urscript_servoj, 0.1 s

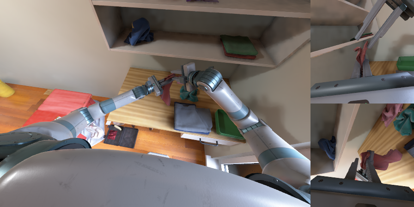R joints 42 27 -48 130 29 -80 122, 613 -17 1199, 66 49 -57, -45 -35 -82, 30. L joints 30 32 -56 102 -165 0 -164, 653 -22 1138, 60 -80 6, -78 -60 -18, 4. Torso joints 931. Base. Head 10 58. Camera 124 12 1641, 52 9 -85, 17 -98 0
servoj([0.7276, 0.4738, -0.8327, 2.2641, 0.5015, -1.3902, 2.1261]) # right
rq_move(196) # right
servoj([0.5243, 0.5534, -0.9739, 1.7889, -2.8765, 0.0075, -2.8538]) # left
rq_move(247) # left
set_torso([0.931])
set_base([0.000, 0.000, 0.0000])
set_head([0.1744, 1.0130])

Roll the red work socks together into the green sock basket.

servoj([0.7302, 0.5233, -0.8119, 2.3344, 0.5279, -1.4207, 2.1216]) # right
servoj([0.5248, 0.5536, -0.9740, 1.7894, -2.8760, 0.0085, -2.8533]) # left
rq_move(254) # left
set_base([0.000, 0.000, 0.0001])
